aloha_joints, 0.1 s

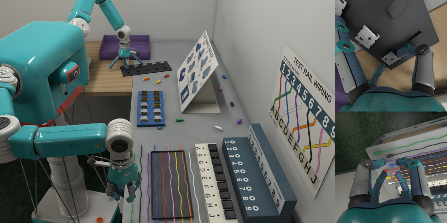R joints 73 71 -65 74 94 -92 -28, 523 -451 167, -1 0 -100, 68 73 0, 33, tips 0 -23 123, 22 0 123, 0 23 123, -23 0 123. L joints 40 123 -96 122 -86 32 -53, 157 581 14, 1 0 -100, 55 -84 0, 36, tips 0 25 111, 96 0 108, 0 -25 111, -96 0 108. Torso joints 497. Base. Camera 761 -992 870, -17 80 -58, 97 22 2
[0.691, 2.146, -1.675, 2.134, -1.493, 0.554, -0.918, 0.29, 0.000, 0.025, 0.111, 0.096, 0.000, 0.108, 0.000, -0.025, 0.111, -0.096, 0.000, 0.108, 1.279, 1.241, -1.142, 1.300, 1.642, -1.604, -0.486, 0.26, 0.000, -0.023, 0.123, 0.022, 0.000, 0.123, 0.000, 0.023, 0.123, -0.023, 0.000, 0.123, 0.497, 0.000, 0.000, 0.000]

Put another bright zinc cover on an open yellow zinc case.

[0.690, 2.145, -1.675, 2.134, -1.494, 0.553, -0.917, 0.27, 0.000, 0.023, 0.111, 0.096, 0.000, 0.108, 0.000, -0.023, 0.111, -0.096, 0.000, 0.108, 1.279, 1.241, -1.142, 1.300, 1.642, -1.604, -0.486, 0.26, 0.000, -0.023, 0.123, 0.022, 0.000, 0.123, 0.000, 0.023, 0.123, -0.022, 0.000, 0.123, 0.497, 0.000, 0.000, 0.000]
